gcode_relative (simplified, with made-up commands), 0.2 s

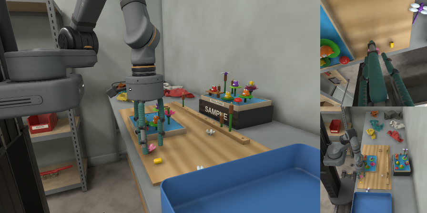R 331 -130 38, -1 -1 -100, 48 -88 0, 55. Base. Camera 220 -595 279, 30 92 -26, 95 -32 -5

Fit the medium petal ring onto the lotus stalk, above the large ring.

G91 G1 X-0.5 Y0.0 Z-5.6
